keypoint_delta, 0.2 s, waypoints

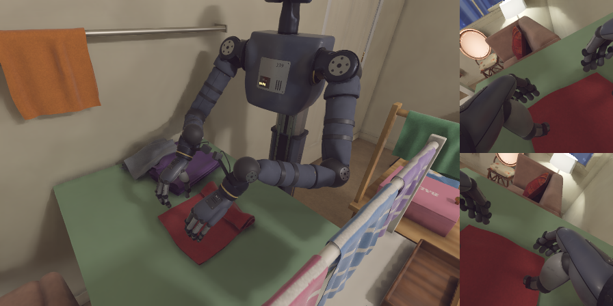R -158 554 598, 13 97 -20, -76 -3 -64, 55, tips 14 12 124, 21 82 125, 4 82 125, -13 82 122, -28 84 110. L -70 554 493, -18 97 16, 76 4 65, 55, tips 15 -12 124, 21 -82 125, 4 -82 125, -13 -83 121, -28 -84 109. Base. Camera 1441, 1 53 85, 100 -3 0

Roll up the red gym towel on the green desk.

R490511493504500503497500497t500501500i500500500m500500500r500500500l500500500 L491510490506501504499502498t500499500i500500500m500500500r500501500l500501500 B500500500
